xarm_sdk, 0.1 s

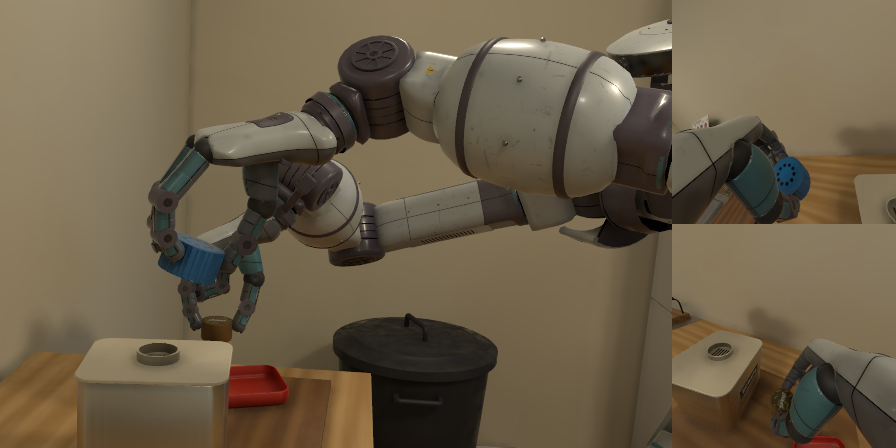R 802 -127 169, 15 35 -93, 93 -37 1, 23, tips 21 27 153, 22 86 155, 9 55 79. L 908 171 343, 35 -6 -93, -92 -19 -33, 51, tips 22 -19 153, 30 -92 155, 6 -89 153. Camera 1112 974 528, -40 -90 -19, -92 39 6
right.set_servo_cartesian([802.0, -126.9, 169.3, 179.3, -22.3, 68.8])
right.set_gripper_position(166)
right.move_thumb(21.0, 26.9, 153.1)
right.move_index(22.4, 85.8, 154.5)
right.move_middle(8.9, 55.2, 78.8)
left.set_servo_cartesian([907.7, 171.4, 343.5, -160.3, -6.9, -80.8])
left.set_gripper_position(362)
left.move_thumb(21.7, -19.2, 152.8)
left.move_index(30.2, -92.0, 154.6)
left.move_middle(5.6, -88.5, 153.4)

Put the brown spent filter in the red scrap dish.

right.set_servo_cartesian([771.9, -163.4, 135.3, 179.7, -22.2, 68.7])
right.set_gripper_position(60)
right.move_thumb(21.7, 37.4, 150.9)
right.move_index(23.6, 75.9, 152.6)
right.move_middle(8.9, 55.5, 78.8)
left.set_servo_cartesian([907.6, 171.0, 343.8, -160.3, -6.8, -80.7])
left.set_gripper_position(258)
left.move_thumb(23.8, -30.3, 151.7)
left.move_index(29.6, -83.0, 153.4)
left.move_middle(5.7, -88.4, 154.1)
